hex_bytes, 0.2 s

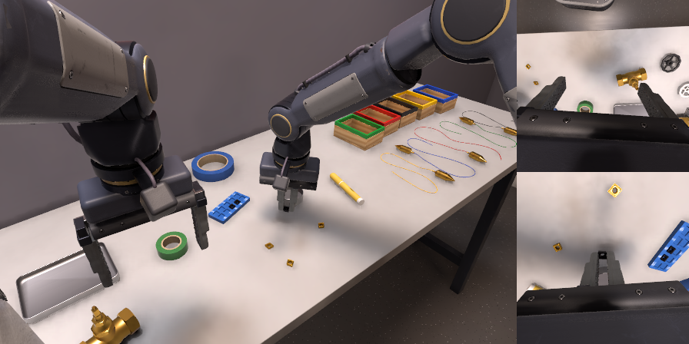R 46 490 588, -3 99 14, -98 -5 17, 12. L -137 335 308, 0 100 0, -88 0 -47, 110. Camera 540, -2 57 82, 100 3 0

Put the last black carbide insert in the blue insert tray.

6E5A1880A8477E5A01EA37FB804803800800800000
